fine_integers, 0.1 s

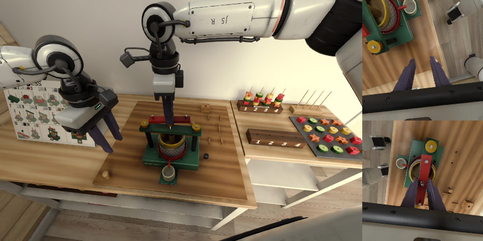R 469 -59 243, 1 0 -100, 97 -24 1, 23. L 439 130 204, -1 0 -100, -86 50 0, 39. Base. Head -14 45. Camera 149 -20 549, 69 -17 -71, -24 -97 0
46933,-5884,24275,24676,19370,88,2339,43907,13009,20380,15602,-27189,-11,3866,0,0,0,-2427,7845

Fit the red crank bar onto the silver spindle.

46906,-5990,24075,25178,18665,39,1198,43928,13026,20364,15600,-27187,-9,3866,3,14,1,-2405,7845
